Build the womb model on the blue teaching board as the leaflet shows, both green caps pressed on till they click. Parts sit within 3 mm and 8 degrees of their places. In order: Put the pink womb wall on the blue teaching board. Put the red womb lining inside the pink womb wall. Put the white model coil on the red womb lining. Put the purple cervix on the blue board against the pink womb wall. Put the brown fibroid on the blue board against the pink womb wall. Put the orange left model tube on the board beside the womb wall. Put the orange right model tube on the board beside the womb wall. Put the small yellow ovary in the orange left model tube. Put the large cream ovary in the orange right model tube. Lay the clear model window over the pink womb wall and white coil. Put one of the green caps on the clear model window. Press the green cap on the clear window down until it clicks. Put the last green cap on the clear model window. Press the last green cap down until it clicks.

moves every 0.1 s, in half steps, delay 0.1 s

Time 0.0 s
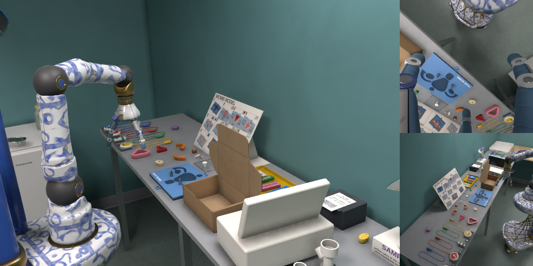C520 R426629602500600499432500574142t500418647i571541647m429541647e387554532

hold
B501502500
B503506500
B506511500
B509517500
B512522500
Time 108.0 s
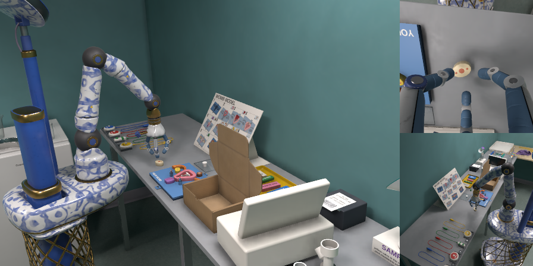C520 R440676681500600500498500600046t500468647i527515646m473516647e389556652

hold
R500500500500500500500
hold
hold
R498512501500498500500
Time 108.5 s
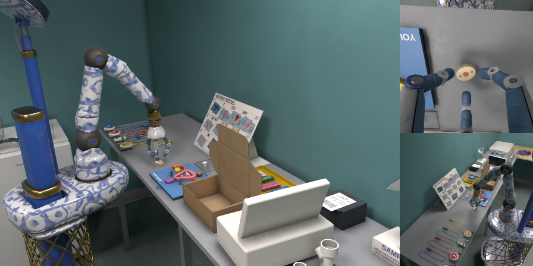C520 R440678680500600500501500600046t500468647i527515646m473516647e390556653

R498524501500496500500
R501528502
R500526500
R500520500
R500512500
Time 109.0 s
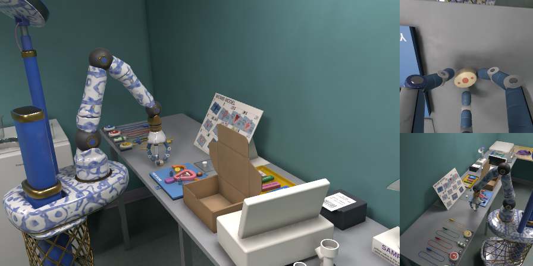C520 R440684680500600500499500600046t500468647i527515646m473516647e395558655

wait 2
R500500500
hold
Rt500503500i498499500m504498499
Rt500505500i496498500m505497499
Rt500505500i496498500m505497500
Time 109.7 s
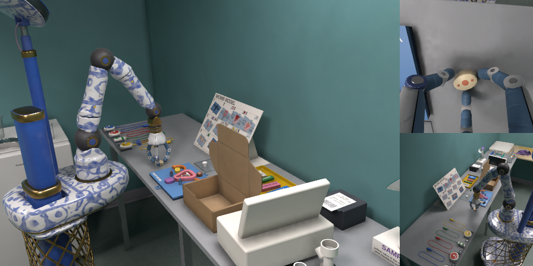C520 R440685680500600500499500600044t500470647i526515646m474515647e396558656

Rt500505500i496498500m504498500
Rt500505500i496498500m504498500
Rt500505500i496498500m505497500
Rt500502499i498499499m502498499
Rt500505498i494496497m506496497
Rt500508496i490494495m510494494
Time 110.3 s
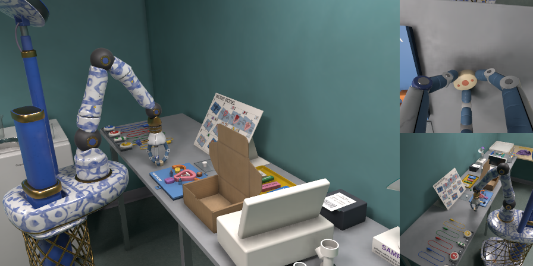C520 R440685680500600500499500600034t500476647i522513647m479512647e396558656

Rt500509496i489494495m511493494
R500496500m511494495
R500478500
R500458497
R510442483500502500500
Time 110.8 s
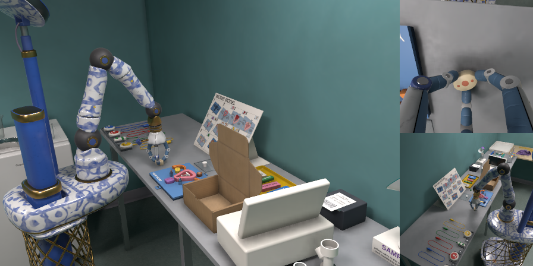C520 R440683680500600500499500600032t500476646i522512646m480512646e394558655

R526438464
R541458440500504500500
R551482423500506500500
R557494416498508501500
R559500415497508500500
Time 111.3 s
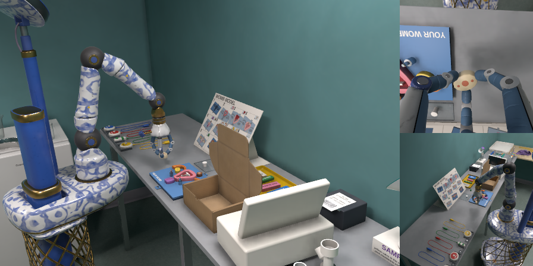C520 R448671668500600501502499600032t500476646i522512646m480512646e389555648

R557502416499506498500
R556500414499506498500
R556500414499506498500
R557500416497506500500
R557500416497506500500
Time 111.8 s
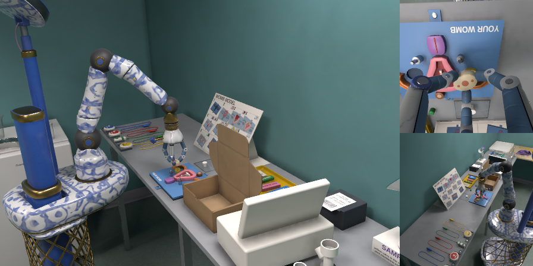C520 R463671644500600501508499600032t500477646i522512646m480512646e399558646

R556500417499506498500
R552506422499506498500
R546512431499506498500
R533522454
R517528475
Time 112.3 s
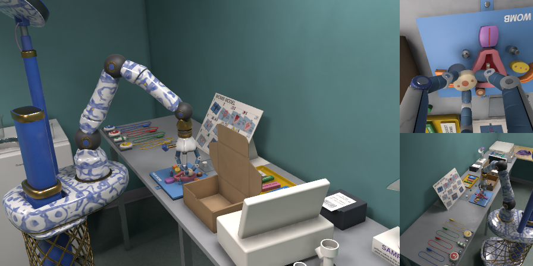C520 R478673622499600500514500599032t500477646i522512646m480512646e413564642

R506518491
hold
R498500501
hold
hold
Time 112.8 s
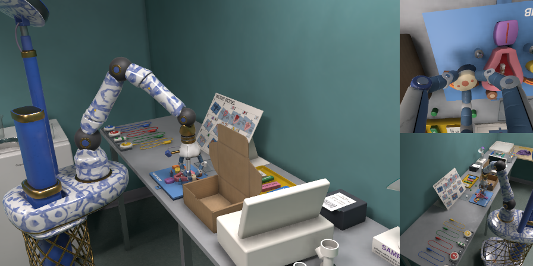C520 R480677619500600500514500599032t500477646i522512646m480512646e417566641

R500506503498500501500
R498512504i489495496m510493496
R500518503
R500522500
R500520500
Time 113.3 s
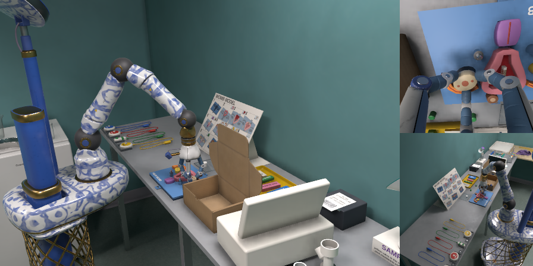C520 R480680619500600499514501599032t500477646i521513646m479512646e419567641

R500514500
R498508501
R498506501
hold
hold
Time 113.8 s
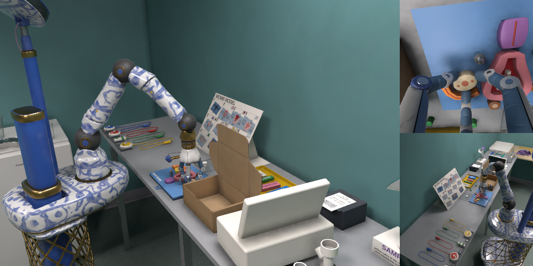C520 R480683619500600499514501599032t500476646i521513646m479512646e420568641

hold
Rt500504499i495497498m506497498
Rt500501500i499500500m501500500
Rt500499500i501501500m499500500
Rt500499500i501501500m498501500
R503500500500500503500t500498500i501501500m498501500
hold
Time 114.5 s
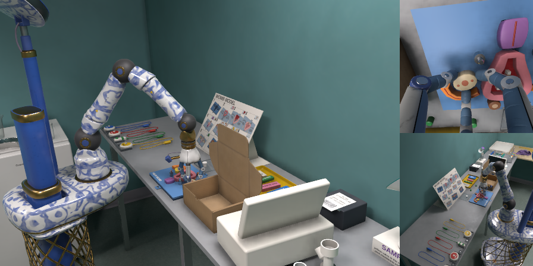C520 R479683619500600499514501599035t500474647i523513646m478512646e420568641

Rt500499499m497501500
Rm497502501
R500490500m496502501
R500468500
R503456518500514500500
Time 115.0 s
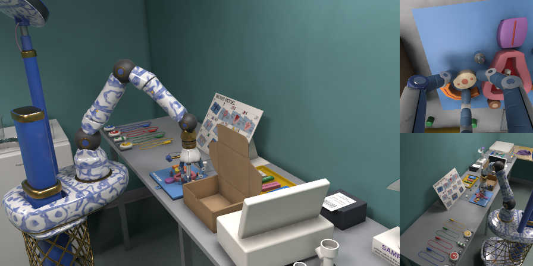C520 R480682619499600499514501599037t500473646i523514646m477513646e420568641

R513462548502540499500m500501500
R520476572502566499500t500499501i501500500
R523490582500586500500
R524498584500594500500e509514560
R525500586502596499500
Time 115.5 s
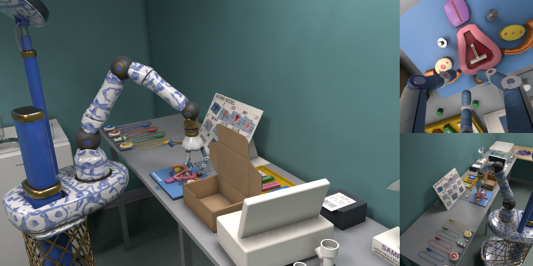C520 R484674633499600499557501582040t500472647i524514646m476514647e418567649

R524500587502596499500
R523500585502596499500
R523504585502594499500
R524506584502592499500
R520514567500572500500
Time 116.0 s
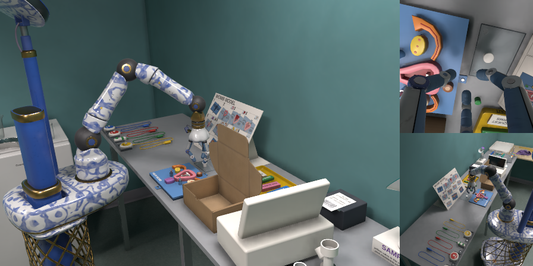C520 R491674657500600500600500505040t500472647i524514646m476514647e420572665

R512524543500542500500
R507524522502518499500
hold
hold
hold
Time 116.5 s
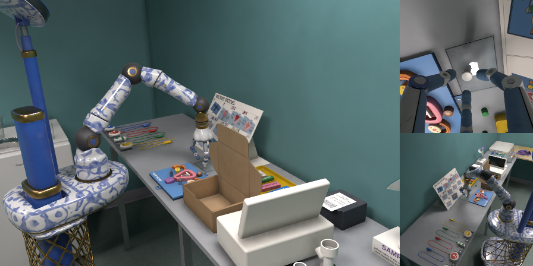C520 R494679668500600500595500468040t500472647i524514646m476514647e422578673

hold
R502512499
R502526496500498500500
R500530497
R500528500
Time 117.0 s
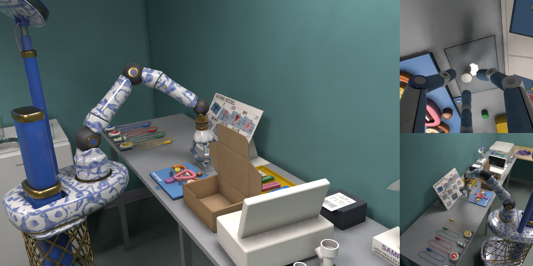C520 R494682667500600500595500469040t500472647i524514646m476514647e424579673

R500520500
R500512500
hold
hold
hold
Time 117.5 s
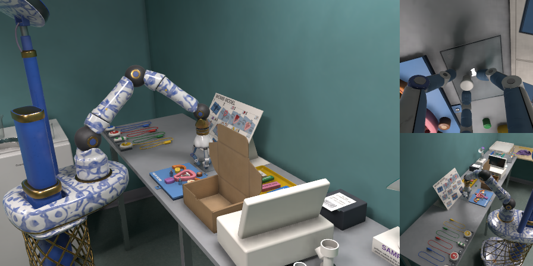C520 R494686667500600500595500469040t500472647i524514646m476514647e425580673

Rt500506500i496498500m504497500
hold
Rt500506500i496498500m504497500
Rt500506500i496498500m504498500
Rt500505500i496498500m504498500
Rt500506500i496497500m504498500
